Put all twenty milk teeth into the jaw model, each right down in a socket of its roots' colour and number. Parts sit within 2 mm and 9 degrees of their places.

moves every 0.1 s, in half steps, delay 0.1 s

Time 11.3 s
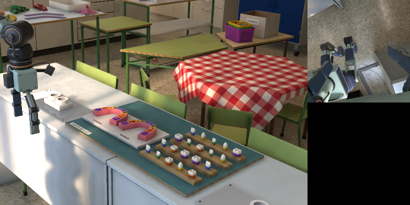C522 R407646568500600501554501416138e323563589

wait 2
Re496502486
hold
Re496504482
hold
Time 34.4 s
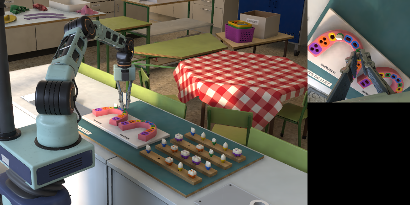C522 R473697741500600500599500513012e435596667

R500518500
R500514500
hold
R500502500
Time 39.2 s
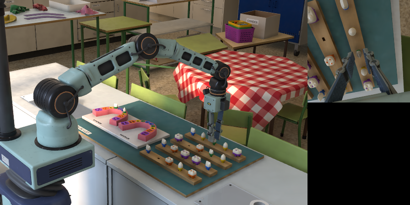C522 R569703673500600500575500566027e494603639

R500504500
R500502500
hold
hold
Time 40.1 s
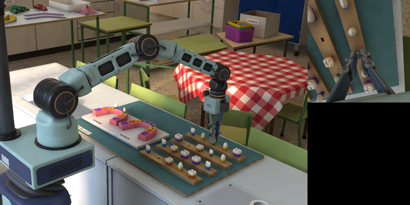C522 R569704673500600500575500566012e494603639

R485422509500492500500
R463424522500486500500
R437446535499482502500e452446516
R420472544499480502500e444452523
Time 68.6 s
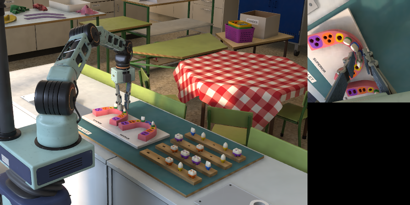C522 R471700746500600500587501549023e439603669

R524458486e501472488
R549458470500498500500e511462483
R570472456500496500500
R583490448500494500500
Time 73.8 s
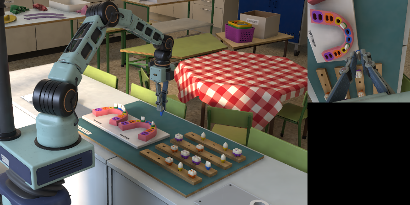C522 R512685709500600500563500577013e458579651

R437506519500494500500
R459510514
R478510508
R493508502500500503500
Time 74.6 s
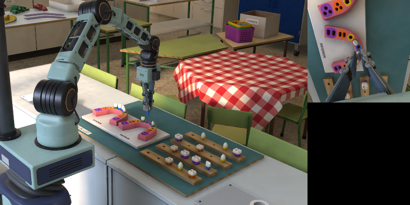C522 R500687713499600500561500580013e451577653

R500524500500498500500
R500532500
R500534500
R500532500
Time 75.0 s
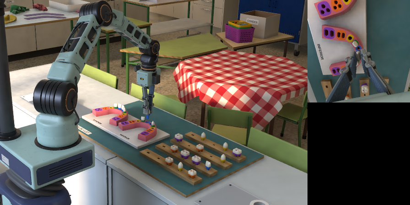C522 R500692713499600500560501580013e452579654

R500526500501500498500
R498524499
R500522500
R500518500
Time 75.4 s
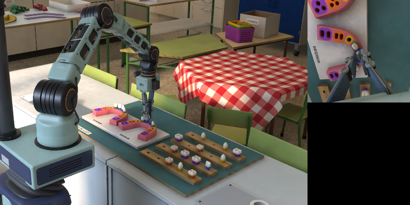C522 R500697713500600500560500580013e453581656

R500512500
hold
R500502500
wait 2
R500500500500500500510
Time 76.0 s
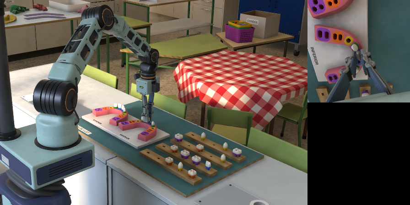C522 R500700713500600500560500580013e453583656

hold
hold
hold
hold
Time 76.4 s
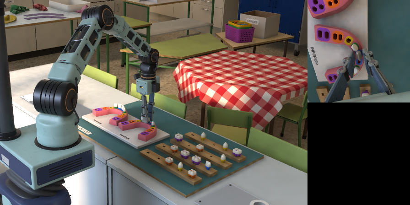C522 R500700713500600500560500580023e453583656

hold
R500486500
R502468497500500500505
R516456477500502500500e495474484
R531458450
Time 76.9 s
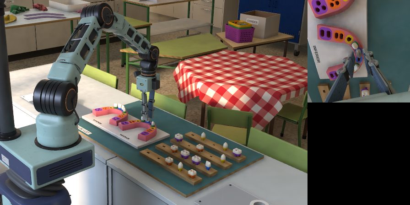C522 R500696713500600500560500580027e453581655

R545472429499504502500
R555488413499506502500
R557500410498506499500
R556500412498506499500
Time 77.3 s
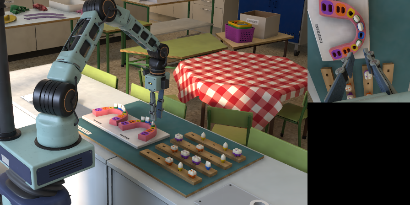C522 R509691699499600500562500578028e456573648

R555500409500506500500e527482468
R557500410500506500500
R557500410497506500500
R557500410497506500500
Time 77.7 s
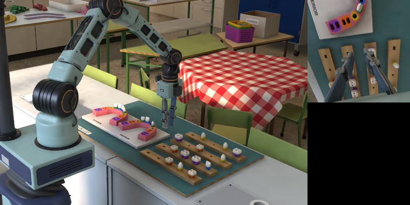C522 R523691677500600500566500575028e462569640

R557500410500506500500
R555498409500508500500
R555500409500508500500e529498472
R556500412498506499500
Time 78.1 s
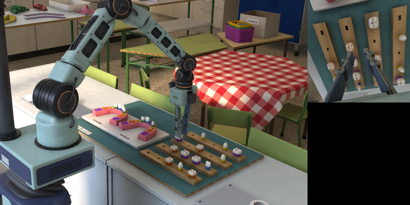C522 R533691660500600500570500572028e470567632

R556500412498506499500
R556500412500506500500
R556502412500506500500
R552506416498506499500
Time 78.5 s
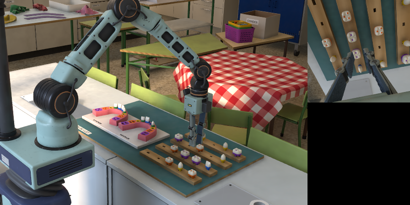C522 R547691637500600500573500568028e478568625

R544516430498504499500
R533524447500504500500e531522489
R518526471e521520499
R506522489e512512501
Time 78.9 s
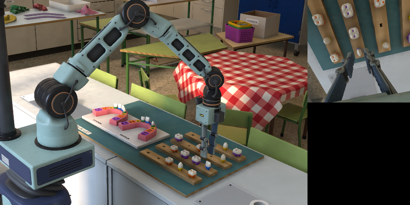C522 R556695624499600500576500566028e486571619

R501512498e504506501
R500504500
hold
hold
R502516501
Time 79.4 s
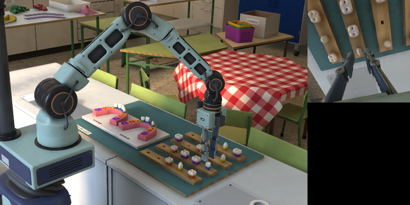C522 R556697623500600500576500566028e487573619

R502532501
R502534501
R500524500
R498516499
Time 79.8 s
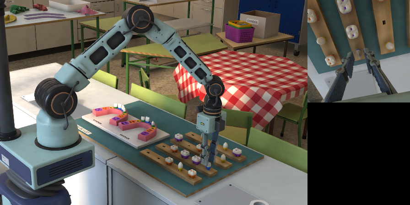C522 R556702623500600500576500565028e490576620

R500510500500500500480
R500504500
R500502500
hold
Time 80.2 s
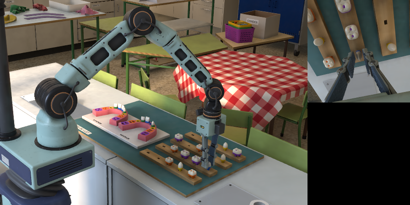C522 R556705623500600500576500566018e491577620

hold
hold
hold
R500486500500500500504
R499466502
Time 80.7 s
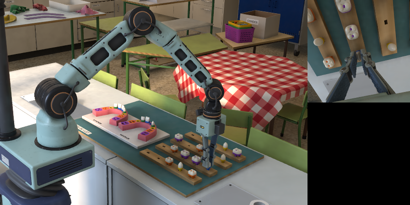C522 R556705623500600500576500565013e491577620

R498436506
R492416517500502500500
R478422538500504500500
R461444561499506502500e449470526
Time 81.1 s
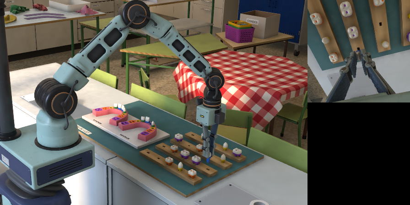C522 R555692625500600501576500565013e485570619

R450472580499506502500
R447492588499506502500
R446500590500506500500
R443500590500506500500
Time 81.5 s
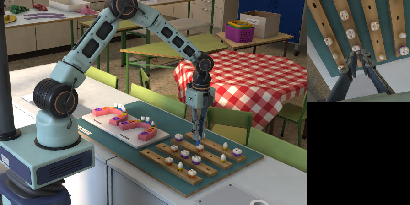C522 R546685641500600500579500562013e475566625

R442500591500506500500
R445502591502506501500e462504539
R445502591502506501500
R443500590500506500500
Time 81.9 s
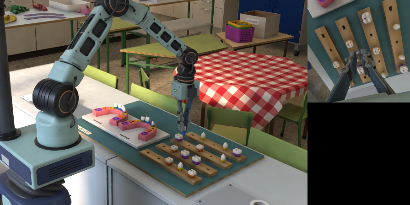C522 R533685661500600500581500558013e467565633

R444498588500506500500
R445500591503506500500
R445502591502506501500
R446500590500506500500
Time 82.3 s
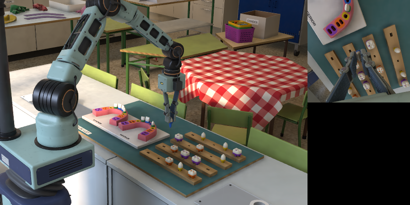C522 R521685680500600500584500554013e459567640

R445500591500506500500e465524539
R447502585503506500500
R455504571503504500500
R465506559502504501500
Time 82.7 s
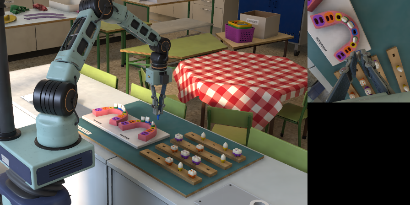C522 R509685700500600500587500550013e452572648

R477510540
R487512520
R494508508
hold
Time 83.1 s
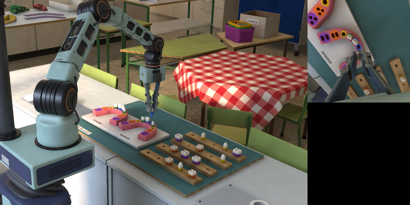C522 R504687709499600500587501548013e451576652

hold
hold
R501512498
R502524497498500499500
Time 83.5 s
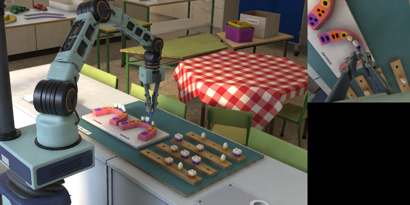C522 R504687709499600500587500549013e451576653

R501532498
R500532500
R500530500
R501528498
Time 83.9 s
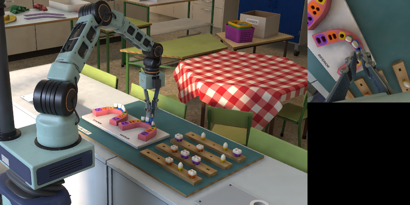C522 R504694709500600499587500549013e452579654

R501524498
R500522500
R500518500
R500514500
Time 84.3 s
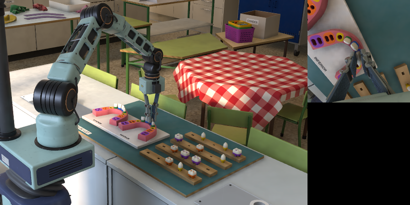C522 R504699709500600500587500548013e453582656

hold
hold
R500502500500500500510
hold
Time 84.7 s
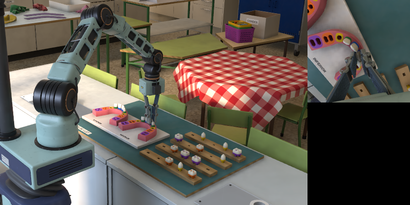C522 R504700709500600500587500548013e453582656

hold
hold
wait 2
R500484500e491494498
R504468498500498500508e491486493
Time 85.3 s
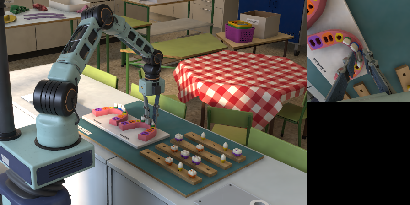C522 R504700709500600500587500548023e453582656

R527458488500496500500e507482485
R554458476500496500500e525486481
R577474466500494500500e542498482
R591490461500490500500e555512484
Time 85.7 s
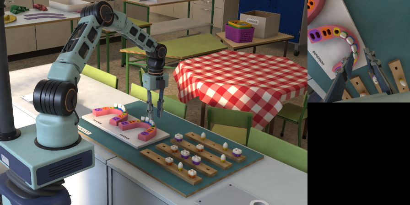C522 R510692706500600500586500550031e454579654

R597500459499488502500e561520484
R597502459500490500500e562524485
R597502459500490500500e562528482
R596502458500490500500e560532481
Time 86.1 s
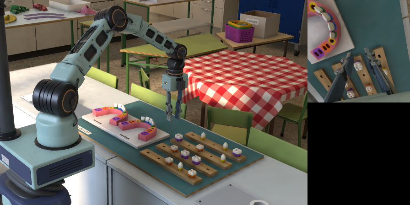C522 R530691697500600500582500557031e467583650

R596502458500490500500e562536479
R591504461501490498500e559540480
R575516469501490498500
R554528476
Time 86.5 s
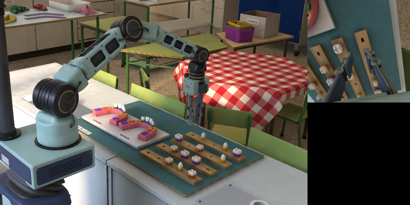C522 R551692688499600500578501563031e481591646

R531528486500496500500
R512522494
R503512500
hold
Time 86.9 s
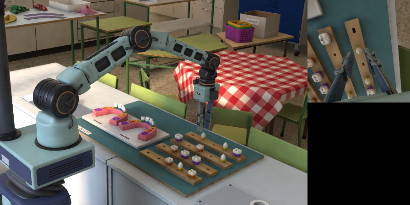C522 R559697685499600500575501566031e487598644

hold
hold
R500514500
R500528500
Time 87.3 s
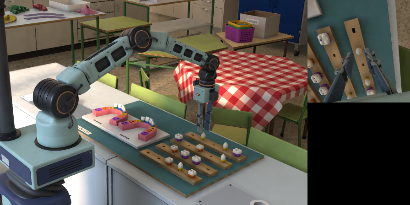C522 R559698685499600500575500566031e487599644

R500532500500502500500
R500524500
R500516500
R500510500500500500479
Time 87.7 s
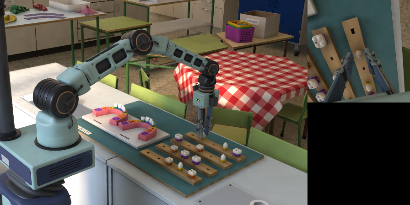C522 R559703685499600500576500565031e488601644

R500504500
R500502500
hold
hold
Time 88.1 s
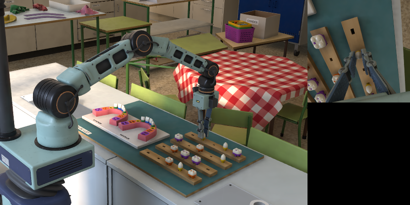C522 R559705685499600500576500565017e488602645

R500486500
R499466502
R495436504500496500500
R485418509500490500500
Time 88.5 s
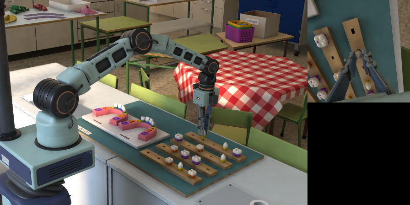C522 R558700685499600500576500565017e488600644

R462424526500484500500
R438444543498478499500
R421470553497476500500e446464524
R415490558499476502500e446474524
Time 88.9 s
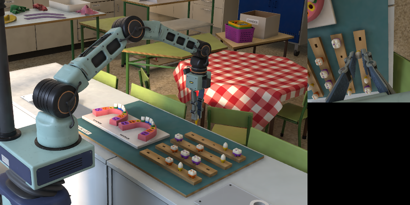C522 R551686690500600500568500574017e481589644

R415502558500478500500e453480522
R412502558500476500500e454484520
R413498557500476503500e455488518
R412500558500476503500
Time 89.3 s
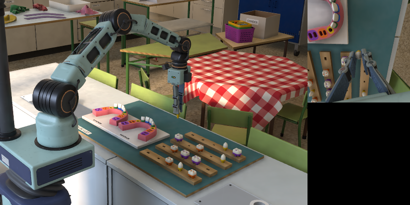C522 R532685703501600500554500584017e470584649

R413500559500478500500
R413500559500478500500
R412500558500476500500
R413502557502476501500
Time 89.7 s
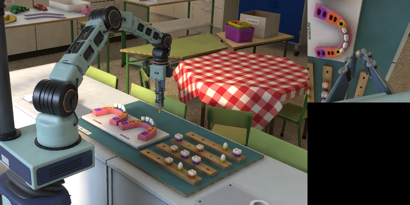C522 R513685716500600500538500593017e460583654

R412500558502476501500
R412500558500476500500
R412500558500476500500e459518527
R413500559502476501500
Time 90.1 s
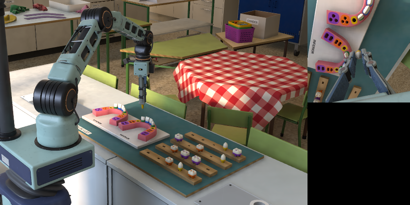C522 R491685730500600500518500598017e452584658

R413500559502476501500
R413502557500478500500
R412500558500478500500
R416502556502478501500
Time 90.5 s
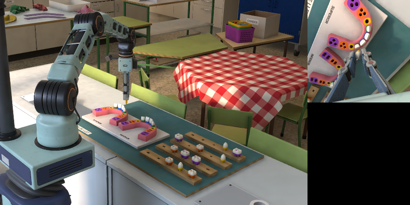C522 R472685743500600500501500600017e444590663

R429504549502484501500
R443508537502490501500
R463510525
R482510514500498500500
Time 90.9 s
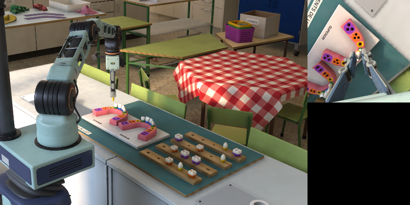C522 R459686752500600500490500600017e439599668

R494506505
hold
R500500500
hold
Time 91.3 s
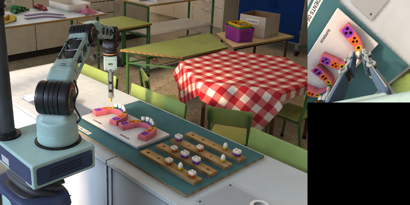C522 R457687753500600500489500599017e438602669

R500502500
R503510500
R504520498
R503528500
R500532500
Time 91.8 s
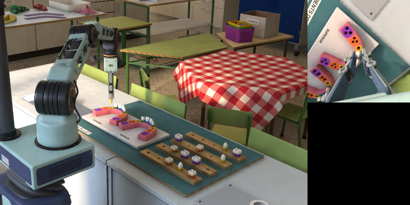C522 R457689753500600500490500599017e438603669

R500532500
R500528500
R500524500
R500522500
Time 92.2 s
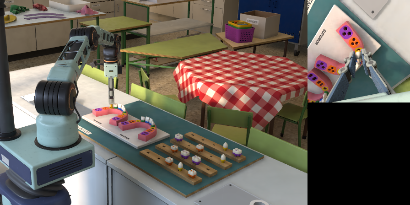C522 R457696753500600500490500599017e439605670

R501518498
R501512498
R501506498
hold
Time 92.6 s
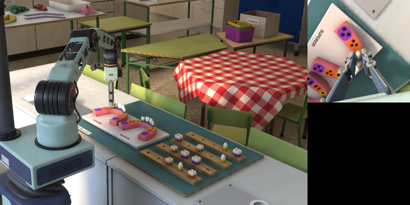C522 R457699753500600500490500599017e439607671

hold
hold
R501500498500500500510
hold
hold
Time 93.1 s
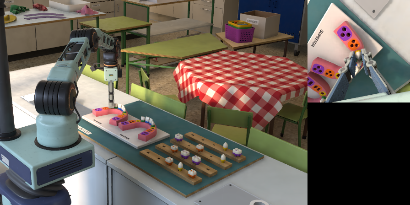C522 R457700753500600500490500599017e439607671

hold
hold
hold
hold
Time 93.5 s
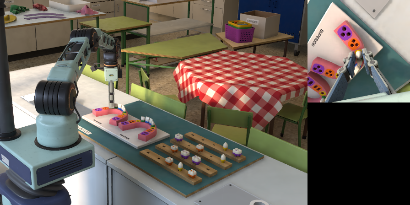C522 R457700753500600500490500599022e439606670

R499500502
hold
hold
hold
R500484500
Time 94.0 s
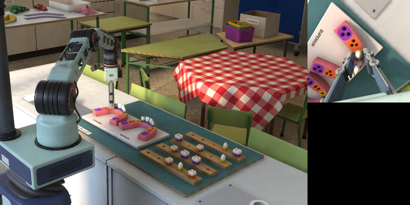C522 R457700753500600500490500599027e439607671

R502468497500502500504
R513454477e494448485
R527454452500504500500
R540468429500512500500
